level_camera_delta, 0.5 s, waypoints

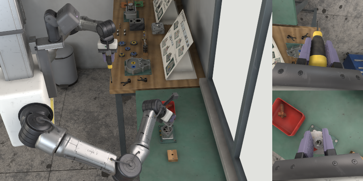R 122 1160 1246, 50 75 44, 66 -1 -75, 23. L -177 991 1522, 0 100 0, -100 0 7, 29. Base. Camera 1280, -2 62 78, 100 4 0

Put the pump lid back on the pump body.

R495513503500500500477 L500499500500500500471 B500500500
